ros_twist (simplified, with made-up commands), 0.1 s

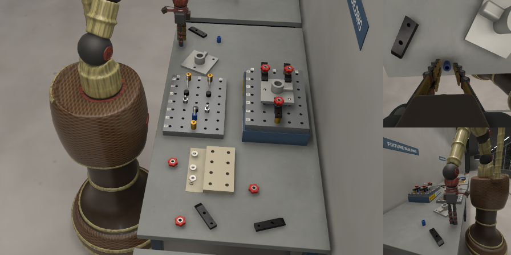R 294 566 39, 0 -1 -100, 0 -100 1, 35. Base. Camera 494 -1280 1427, -5 67 -74, 100 8 0

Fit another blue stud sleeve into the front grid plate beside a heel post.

twist: {linear: {x: -0.003, y: 0.002, z: -0.007}, angular: {x: 0.00, y: 0.00, z: 0.00}}
gripper: {position: 0.035}
cmd_vel: {linear: {x: 0.000, y: 0.000}, angular: {z: 0.00}}
